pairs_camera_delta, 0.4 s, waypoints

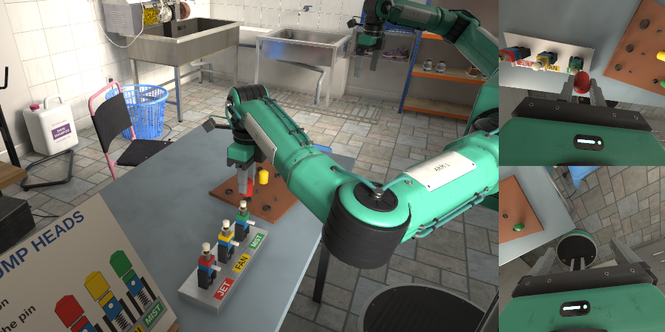R 408 -337 1254, -3 86 50, 66 -36 66, 110. L -7 44 858, -3 86 51, 43 -45 78, 30. Camera 642, 3 -86 -50

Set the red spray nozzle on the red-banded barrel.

R: position x=+0 y=+0 z=+0 rotation rx=+0.0 ry=+0.0 rz=+0.1 | L: position x=-40 y=+6 z=-92 rotation rx=-0.5 ry=-0.7 rz=+0.0 grip=-3
